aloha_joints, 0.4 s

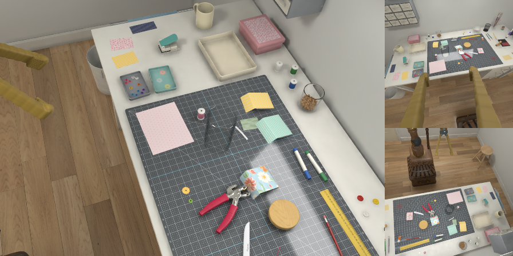R joints -39 -9 121 -42 44 -115, 590 265 485, 66 -7 -75, -6 -100 4, 140. Camera 685 -383 1167, 24 52 -82, 94 -34 5
[-0.673, -0.165, 2.118, -0.728, 0.773, -1.999, 1.00]

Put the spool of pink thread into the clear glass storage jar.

[-0.657, -0.137, 2.108, -0.736, 0.749, -1.996, 0.71]
